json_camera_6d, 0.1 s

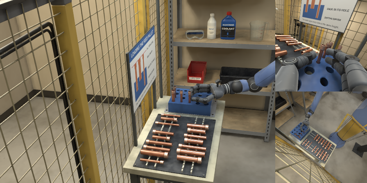R 317 26 1813, -98 21 -8, -19 -62 76, 27, tips 0 -25 176, 15 25 178, -15 24 178. Base. Camera 976, -7 -89 -46
{"arm": {"position": [0.317, 0.026, 1.813], "rotation": [-0.110, -0.760, -0.640, -0.192, -0.616, 0.764], "gripper": 0.027, "thumb": [0.000, -0.025, 0.176], "index": [0.015, 0.025, 0.178], "middle": [-0.015, 0.024, 0.178]}, "base": [0.000, 0.000, 0.000]}

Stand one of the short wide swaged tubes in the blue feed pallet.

{"arm": {"position": [0.339, 0.014, 1.807], "rotation": [-0.116, -0.714, -0.690, -0.202, -0.663, 0.720], "gripper": 0.028, "thumb": [0.000, -0.026, 0.176], "index": [0.015, 0.025, 0.178], "middle": [-0.015, 0.025, 0.178]}, "base": [0.000, 0.000, 0.000]}
